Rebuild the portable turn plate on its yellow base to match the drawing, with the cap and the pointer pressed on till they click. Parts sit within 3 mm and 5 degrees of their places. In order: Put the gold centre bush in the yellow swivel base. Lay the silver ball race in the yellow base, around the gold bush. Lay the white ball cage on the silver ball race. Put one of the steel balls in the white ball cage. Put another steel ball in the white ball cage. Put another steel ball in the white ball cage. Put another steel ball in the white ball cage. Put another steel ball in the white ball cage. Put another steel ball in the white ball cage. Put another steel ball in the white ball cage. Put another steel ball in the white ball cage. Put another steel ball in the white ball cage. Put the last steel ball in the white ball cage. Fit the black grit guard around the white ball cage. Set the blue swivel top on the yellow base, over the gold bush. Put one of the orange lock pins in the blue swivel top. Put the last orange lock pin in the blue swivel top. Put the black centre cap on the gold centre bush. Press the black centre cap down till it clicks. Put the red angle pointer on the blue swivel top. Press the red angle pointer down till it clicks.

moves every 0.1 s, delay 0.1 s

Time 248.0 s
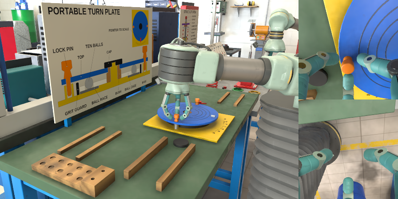C518 R649562562500600500593500538054t500465647i530517647m470517647e716519574 L524588477500600501518499598032t500524646i521488647m479488646e516527407

L501479500
L501471500
L501470500
L501474499
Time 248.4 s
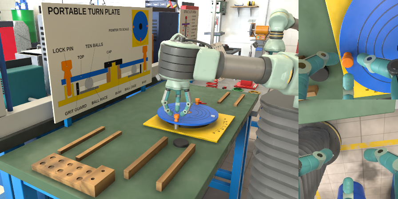C518 R649562562500600500593500538054t500465647i530517647m470517647e716519574 L524583477500600501518499598032t500524646i521488647m479488646e516524407

L501483499
hold
hold
hold
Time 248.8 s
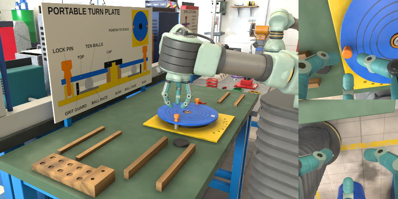C518 R649562562500600500593500538054t500465647i530517647m470517647e716519574 L524577477500600501518499598032t500524646i521488647m479488646e516521407

hold
Lt500503501i502499501m498499501
Lt500515505i513493504m487492504
Lt500534506i530482505m470482505
Lt500544501i542476500m459476500
